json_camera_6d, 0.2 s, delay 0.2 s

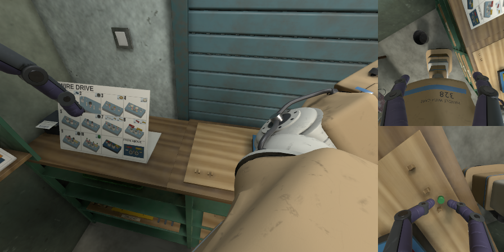R 491 230 511, 0 76 65, -69 46 -55, 25, tips 0 -21 146, 0 21 147. L -189 15 147, 0 76 64, 58 -52 62, 126, tips 0 75 146, 0 -74 147. Base. Head -54 40. Camera 543, 0 -76 -65
{"right": {"position": [0.491, 0.230, 0.511], "rotation": [0.719, 0.451, -0.528, -0.695, 0.465, -0.549], "gripper": 0.025, "thumb": [0.000, -0.021, 0.146], "index": [0.000, 0.021, 0.147]}, "left": {"position": [-0.189, 0.015, 0.147], "rotation": [-0.812, -0.375, 0.446, 0.583, -0.524, 0.621], "gripper": 0.126, "thumb": [0.000, 0.075, 0.146], "index": [0.000, -0.074, 0.147]}, "base": [0.000, 0.000, 0.000], "head": [-0.948, 0.700]}

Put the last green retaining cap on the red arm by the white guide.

{"right": {"position": [0.491, 0.240, 0.518], "rotation": [0.719, 0.449, -0.530, -0.695, 0.466, -0.548], "gripper": 0.016, "thumb": [0.000, -0.017, 0.146], "index": [0.000, 0.016, 0.147]}, "left": {"position": [-0.189, 0.015, 0.147], "rotation": [-0.812, -0.374, 0.447, 0.583, -0.524, 0.621], "gripper": 0.126, "thumb": [0.000, 0.075, 0.146], "index": [0.000, -0.074, 0.147]}, "base": [0.000, 0.000, 0.000], "head": [-0.947, 0.700]}
